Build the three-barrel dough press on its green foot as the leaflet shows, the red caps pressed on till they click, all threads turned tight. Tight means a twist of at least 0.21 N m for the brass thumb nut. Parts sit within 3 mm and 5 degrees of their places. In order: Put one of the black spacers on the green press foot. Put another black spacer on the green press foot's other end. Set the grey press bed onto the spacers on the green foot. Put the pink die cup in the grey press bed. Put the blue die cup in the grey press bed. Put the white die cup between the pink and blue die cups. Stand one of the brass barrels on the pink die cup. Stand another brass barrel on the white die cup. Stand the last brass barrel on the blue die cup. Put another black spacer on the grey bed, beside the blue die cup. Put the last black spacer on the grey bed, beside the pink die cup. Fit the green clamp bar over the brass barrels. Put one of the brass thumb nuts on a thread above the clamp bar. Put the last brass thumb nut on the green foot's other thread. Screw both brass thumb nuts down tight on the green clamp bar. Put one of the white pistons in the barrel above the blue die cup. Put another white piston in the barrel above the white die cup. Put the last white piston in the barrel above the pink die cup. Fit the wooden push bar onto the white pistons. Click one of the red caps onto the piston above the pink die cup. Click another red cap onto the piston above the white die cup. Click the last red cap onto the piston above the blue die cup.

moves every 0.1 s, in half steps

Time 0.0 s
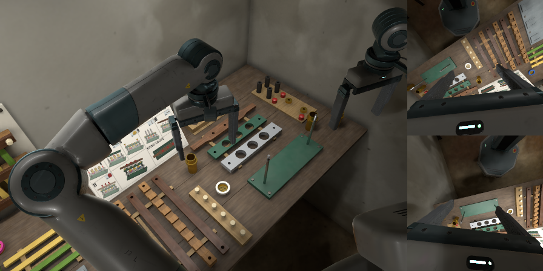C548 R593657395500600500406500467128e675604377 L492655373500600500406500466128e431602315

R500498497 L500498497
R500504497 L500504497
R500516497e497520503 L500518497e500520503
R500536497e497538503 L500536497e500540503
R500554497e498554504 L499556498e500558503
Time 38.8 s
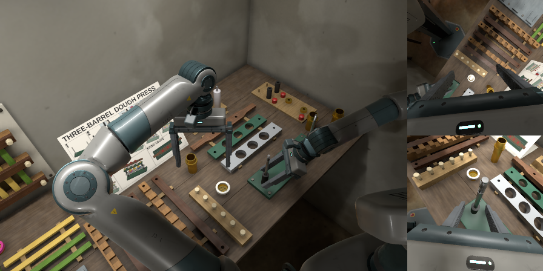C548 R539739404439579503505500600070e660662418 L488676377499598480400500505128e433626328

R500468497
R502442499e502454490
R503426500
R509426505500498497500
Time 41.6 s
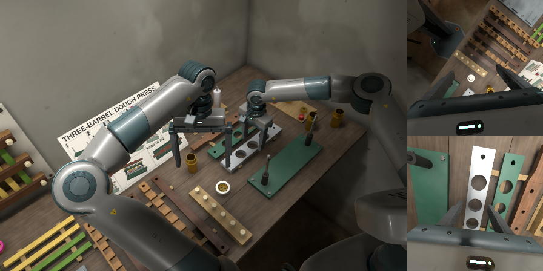C548 R535741448500600500434500575077e614656420 L488676377499598480400500505128e433626328

R500546500e488524502
R500544500e491526502
R502530499e493516501
hold
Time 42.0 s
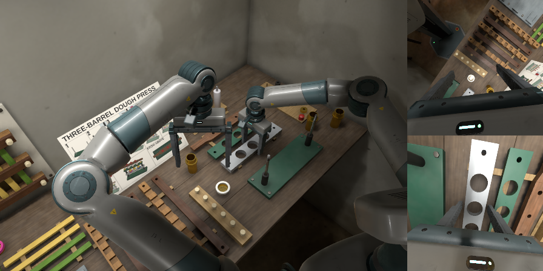C548 R535748448500600500434500575077e613659420 L488676377499598480400500505128e433626328

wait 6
R504498499
hold
hold
R502498499500500500460
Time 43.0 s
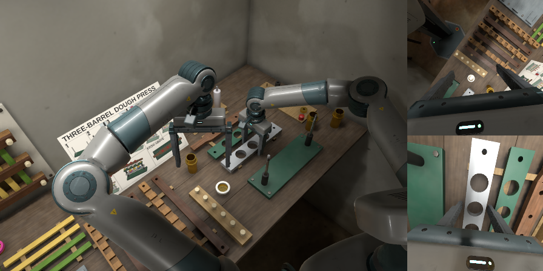C548 R535749448500600500434500575077e613659420 L488676377499598480400500505128e433626328

R502500499500500500460
R502498499500500500460
R502498499500500500490
R502496499500500500490
R503492497500500500490
R505470496
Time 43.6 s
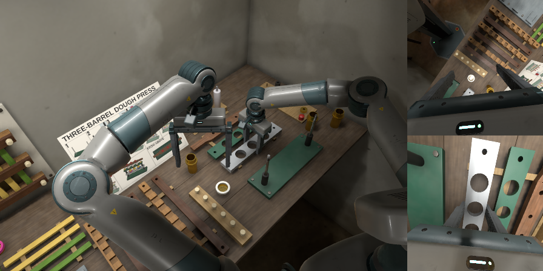C548 R535749448500600500434500575058e613659420 L488676377499598480400500505128e433626328

R511442491
R526404478
R546374464
R563356450
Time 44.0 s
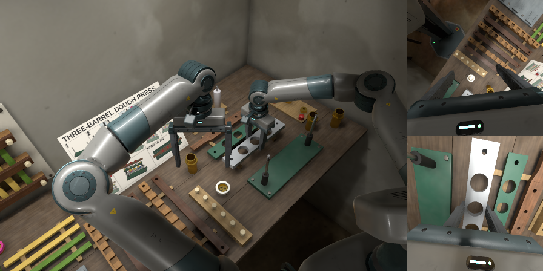C548 R538738446500600500434500575058e617652420 L488676377499598480400500505128e433626328

R575348443
R581350438e587410474
R579356436500498500500e586414469
R570380444e574430470
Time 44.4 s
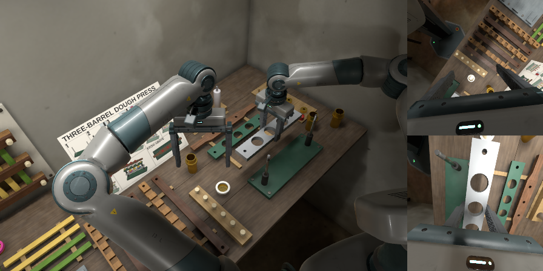C548 R550715437500600500434500575058e632637416 L488676377499598480400500505128e433626328

R557406452e558450475
R540442469e534472485
Re518488493
hold
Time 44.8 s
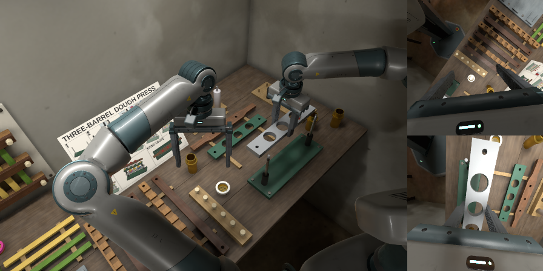C548 R557704431500600500433500575058e640631413 L488676377499598480400500505128e433626328

hold
hold
hold
hold
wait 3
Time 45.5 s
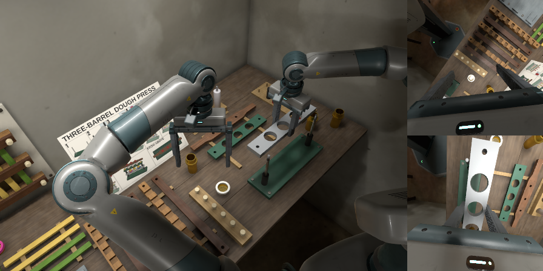C548 R557703431500600500433500575058e640631413 L488676377499598480400500505128e433626328

R521496488
R540498477
R556498471
R556498471
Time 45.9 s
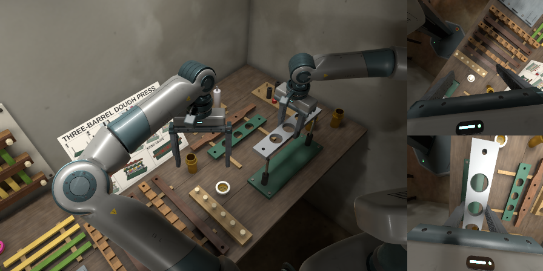C548 R563704428500600501433500574058e645630412 L488676377499598480400500505128e433626328

R540496479
hold
hold
hold
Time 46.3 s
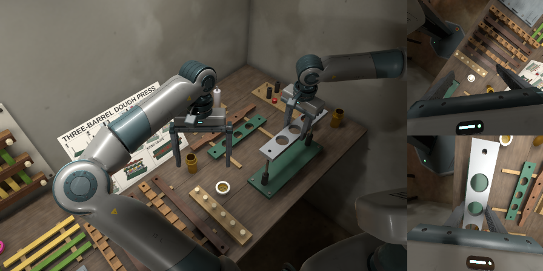C548 R566704427500600500433500575058e650631411 L488676377499598480400500505128e433626328

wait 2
R503498497
R503502497e497500500
R502506499e498502501
R502508499e497504503
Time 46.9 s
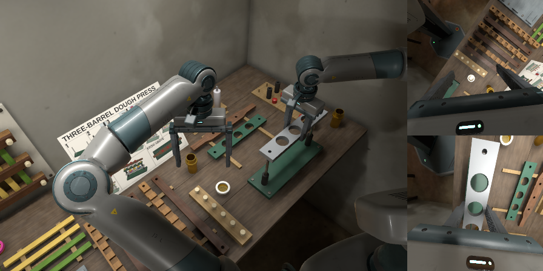C548 R567705427500600500433500575058e650631411 L488676377499598480400500505128e433626328

R500508497e497508505
R500508497e497508505
R502508499e497508505
R502508499e498508504
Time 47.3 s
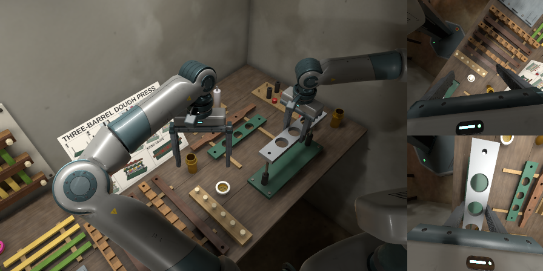C548 R566707427500600500433500574058e650631412 L488676377499598480400500505128e433626328

R503510497e498508504
R502510496e498508504
R502508496e495508504
R500508497e495508504
